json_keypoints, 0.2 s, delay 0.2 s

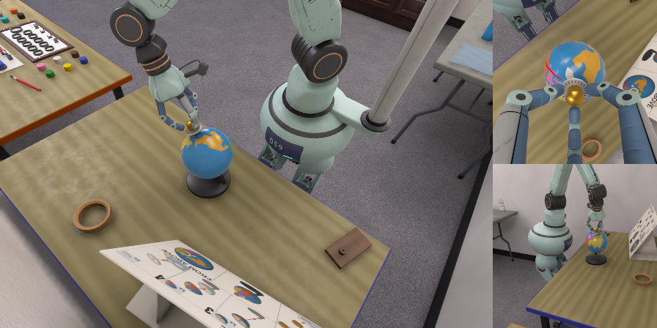R 323 -153 238, -12 38 -92, 94 33 1, 37, tips 0 -26 146, 23 13 146, -23 13 147. Base. Camera 662 270 741, -51 -35 -78, -63 78 6
{"arm": {"points": [337.6, -198.0, 348.1, 296.1, -161.9, 237.8, 349.6, -143.1, 238.3], "thumb": [0.0, -26.0, 146.4], "index": [23.3, 13.3, 146.4], "middle": [-23.0, 12.8, 146.6]}, "base": [0.0, 0.0, 0.000]}

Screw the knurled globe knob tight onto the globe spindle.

{"arm": {"points": [337.4, -198.2, 348.1, 313.3, -175.7, 229.7, 332.7, -129.3, 246.4], "thumb": [0.0, -23.0, 146.4], "index": [20.3, 11.3, 146.4], "middle": [-20.0, 11.8, 146.6]}, "base": [-0.2, 0.1, 0.000]}
